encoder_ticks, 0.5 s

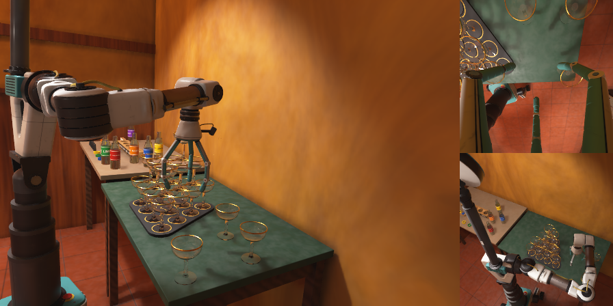R joints 104 108 -91 115 -89 99 -33, 297 -503 233, 0 0 -100, -76 -65 0, 104, tips 0 -58 200, 51 29 199, -51 29 199. Torso joints 321. Base. Camera -309 -1207 534, 74 65 -20, 67 -74 7
3226,3273,1009,3359,1032,3173,1670,104,0,-58,200,51,29,199,-51,29,199,321,0,0,2048

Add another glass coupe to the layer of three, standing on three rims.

3170,3426,957,3274,984,3068,1461,105,0,-59,200,51,30,199,-51,30,199,321,0,0,2048
